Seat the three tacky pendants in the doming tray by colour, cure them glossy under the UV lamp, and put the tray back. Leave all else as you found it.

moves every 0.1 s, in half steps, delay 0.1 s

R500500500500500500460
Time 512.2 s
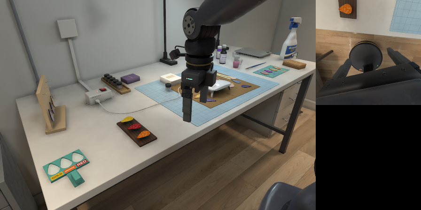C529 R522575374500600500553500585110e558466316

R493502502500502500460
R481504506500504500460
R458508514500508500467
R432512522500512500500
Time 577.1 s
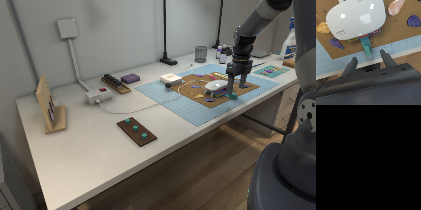C529 R582598453500600500583500555070e582484389

hold
hold
hold
hold
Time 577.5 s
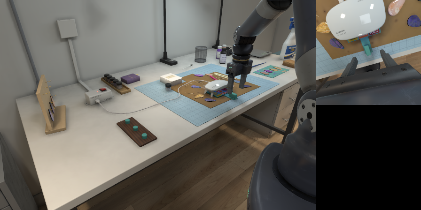C529 R582598453500600500583500555070e582484389

hold
hold
hold
hold
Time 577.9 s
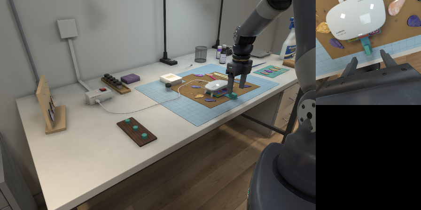C529 R582598453500600500583500555070e582484389

hold
hold
hold
hold
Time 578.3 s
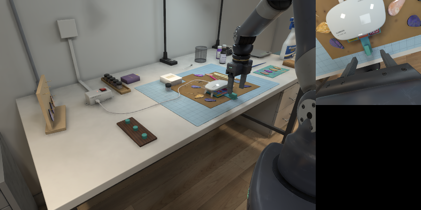C529 R582598453500600500583500555070e582484389

hold
hold
hold
hold
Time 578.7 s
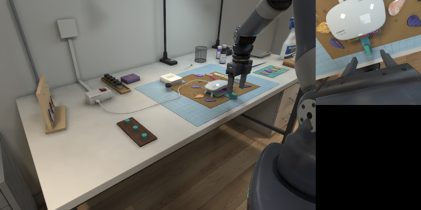C529 R582598453500600500583500555070e582484389

hold
hold
hold
hold
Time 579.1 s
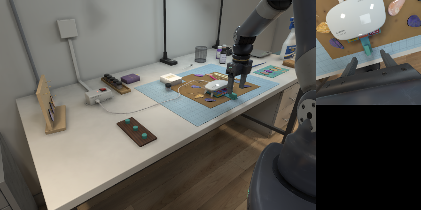C529 R582598453500600500583500555070e582484389

hold
hold
hold
hold
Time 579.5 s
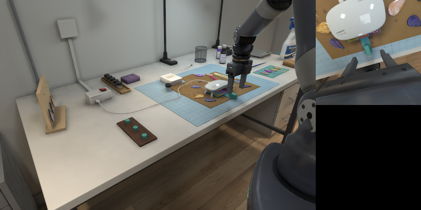C529 R582598453500600500583500555070e582484389

hold
hold
hold
hold
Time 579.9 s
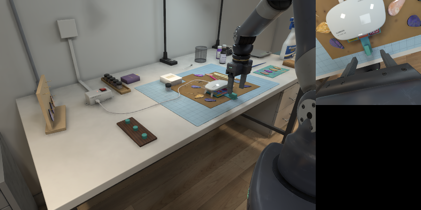C529 R582598453500600500583500555070e582484389

hold
hold
hold
hold
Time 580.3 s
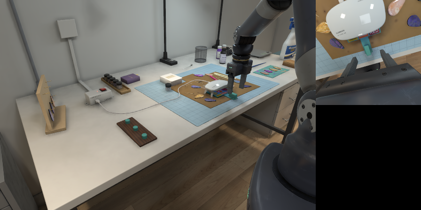C529 R582598453500600500583500555070e582484389

hold
hold
hold
hold
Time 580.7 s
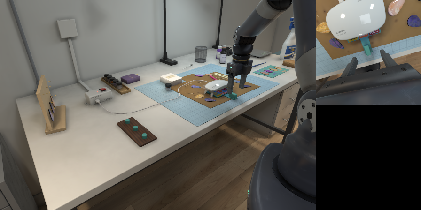C529 R582598453500600500583500555070e582484389

hold
hold
hold
hold
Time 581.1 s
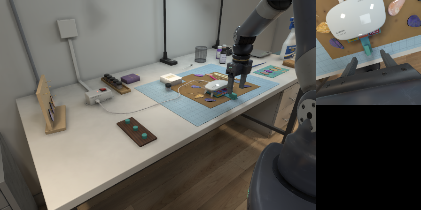C529 R582598453500600500583500555070e582484389

hold
hold
hold
hold
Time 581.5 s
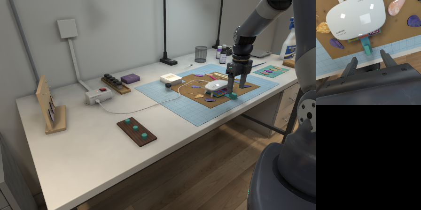C529 R582598453500600500583500555070e582484389

hold
hold
hold
hold
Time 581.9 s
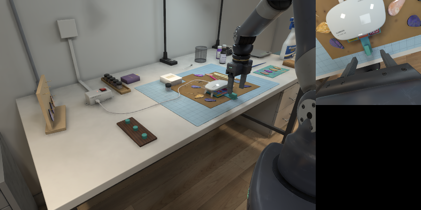C529 R582598453500600500583500555070e582484389

hold
hold
hold
hold
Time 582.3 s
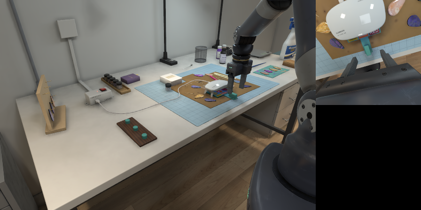C529 R582598453500600500583500555070e582484389

hold
hold
hold
hold
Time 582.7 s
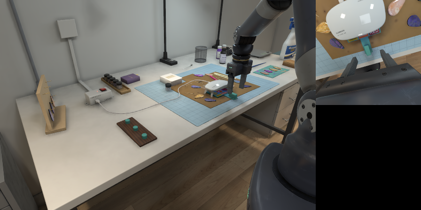C529 R582598453500600500583500555070e582484389

hold
hold
hold
hold
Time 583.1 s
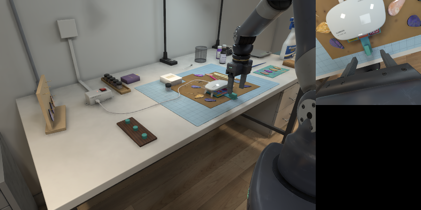C529 R582598453500600500583500555070e582484389

hold
hold
hold
hold
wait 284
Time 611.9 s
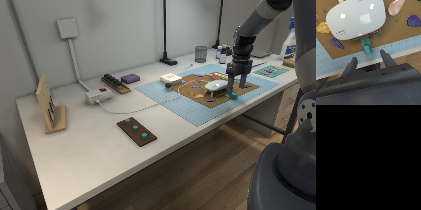C529 R582598453500600500583500555070e582484389

hold
R496506505500500500460
R492516512
R491526514
R492530510
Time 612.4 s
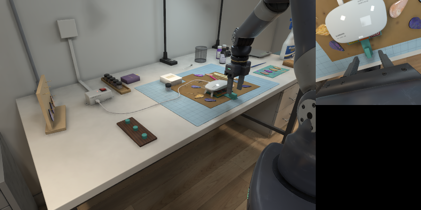C529 R580600455500600500583500555055e582485391

R496528505
R499520502
R501510498
hold
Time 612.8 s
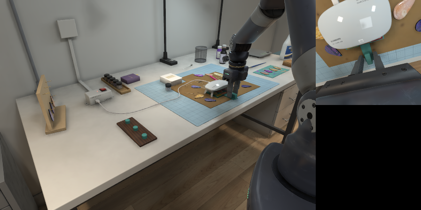C529 R580606456500600500583500555030e582489395

hold
R500498500500498500478
hold
R501500498500500500500
hold
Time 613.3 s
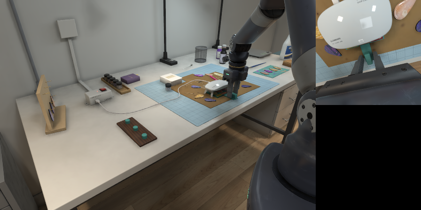C529 R580606456500600500583500556030e582489395

hold
hold
R498498499
hold
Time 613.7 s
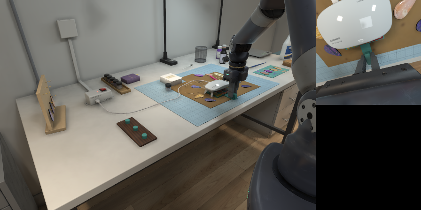C529 R580606456500600500583500556015e582489395

hold
hold
R504496493
R512492483
R521492467
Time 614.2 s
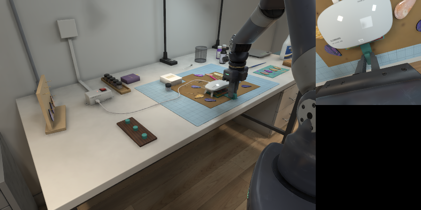C529 R580606456500600500583500556015e582489395

R531496449
R538496443
R538494441
R534474448
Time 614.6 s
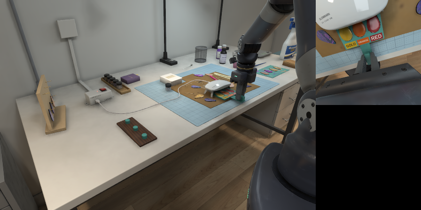C529 R585605448500600500583500556015e585484389

R525450456
R504432457
R476430452
R438454446500498500500
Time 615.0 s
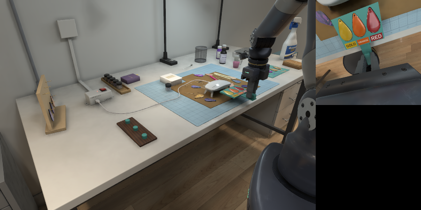C529 R591598437500600500583500556015e587476377

R406480440
R394496438498498499500
R392500437499496502500
R392500437
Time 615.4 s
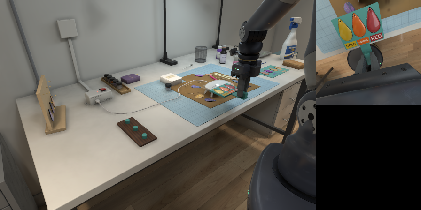C529 R573589424501600500582499557015e580470365

R392500437499498502500
R391500439
R391500439499498502500
R391500439
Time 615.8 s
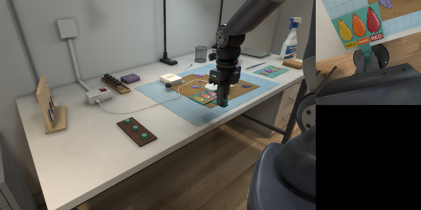C529 R550589410501600500581499558015e572468358

R390500439499498502500
R390500439499496502500
R393500440
R393500440499498502500
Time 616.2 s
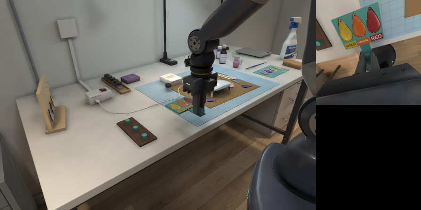C529 R529590398501600500580499559015e564468354

R391500439
R387500440499498502500
R387500440
R390500439499498502500
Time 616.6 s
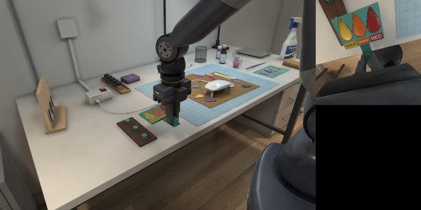C529 R506589384501600500579499561015e553471351

R390500439499496502500
R390500439
R389500441499498502500
R391500439
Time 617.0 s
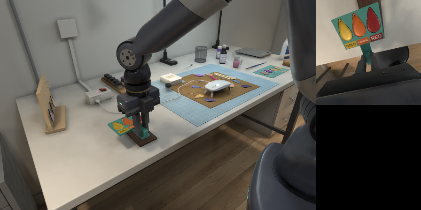C529 R479589369500600500578499563015e540476347

R391500439500498500500
R391500439500496500500
R395502443
R402512445499498502500
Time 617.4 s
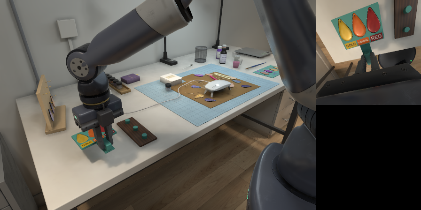C529 R458590357501600501577499564015e525485342

R420528455
R452550472
R480564489
R496558499
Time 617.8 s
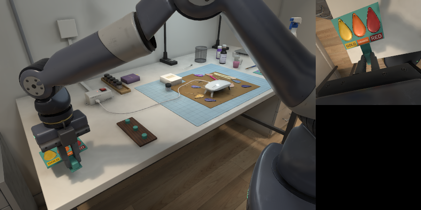C529 R438596346501600500576499565015e513498338

R502542501
R504524501
R502512501
R502504501
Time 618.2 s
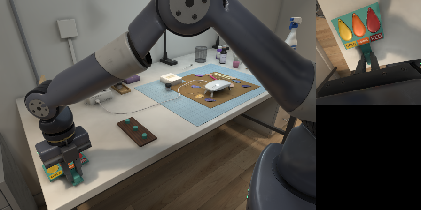C529 R438606345500600500576499565015e509503338

hold
R504500501
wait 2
R504500501500498500513
hold
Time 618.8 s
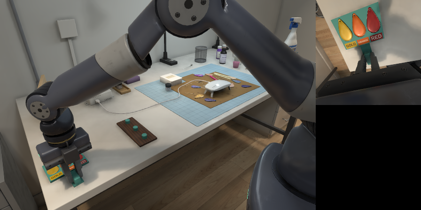C529 R437607345500600500576500565015e509503338

hold
hold
R502488501500500500540
R502474501500500500540
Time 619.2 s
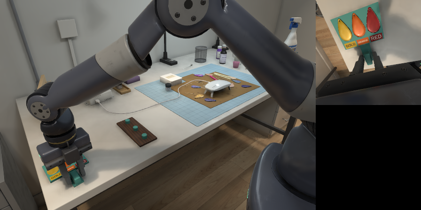C529 R438607345500600500576500565028e509503338

R503450499499500502540
R506424496499500502540
R512414489500500500540
R519416481500500500540
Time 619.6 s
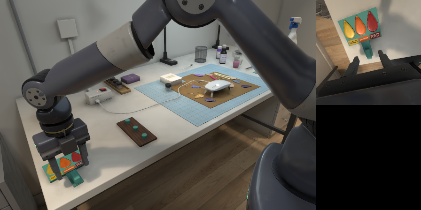C529 R438600345500600500576500565059e512498338

R519434479500500500537
R516456484
R511476493
hold
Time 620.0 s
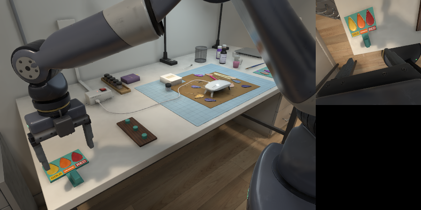C529 R441583341500600500576500565100e519491335

hold
R502498501
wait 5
R504498501
hold
R503498503
hold
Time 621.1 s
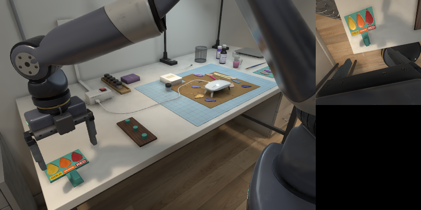C529 R442582341500600500576500565110e520490335

hold
hold
hold
hold
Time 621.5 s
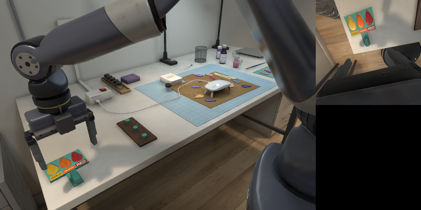C529 R442582341500600500576500565110e520490335

hold
hold
hold
hold
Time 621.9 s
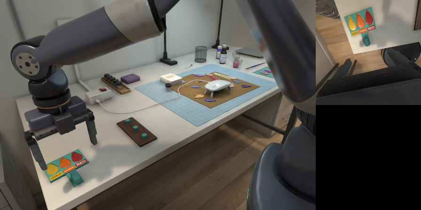C529 R442582341500600500576500565110e520490335

done
